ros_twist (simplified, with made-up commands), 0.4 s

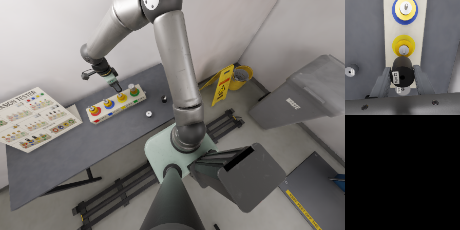R 502 183 186, 0 0 -100, 99 11 0, 38. Base. Camera -19 120 756, 31 -20 -93, -53 -85 0

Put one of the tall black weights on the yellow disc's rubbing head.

twist: {linear: {x: 0.009, y: 0.038, z: -0.024}, angular: {x: 0.00, y: 0.00, z: 0.10}}
gripper: {position: 0.028}
cmd_vel: {linear: {x: 0.000, y: 0.000}, angular: {z: 0.000}}
